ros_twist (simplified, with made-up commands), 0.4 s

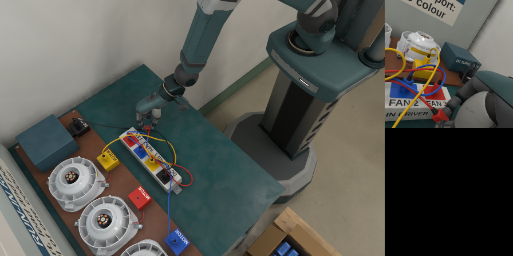R 624 -112 56, 26 14 -96, 86 -49 16, 2, tips 15 35 124, 17 58 125, 6 45 62. Camera 793 427 914, -29 -44 -85, -83 56 -1

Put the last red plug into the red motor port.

twist: {linear: {x: -0.048, y: -0.065, z: -0.002}, angular: {x: -0.40, y: 0.22, z: 0.33}}
gripper: {position: 0.000}
thumb: {thumb_x: 0.000, thumb_y: 0.000, thumb_z: 0.000}
index: {index_x: 0.000, index_y: 0.000, index_z: 0.000}
middle: {middle_x: 0.000, middle_y: 0.000, middle_z: 0.000}
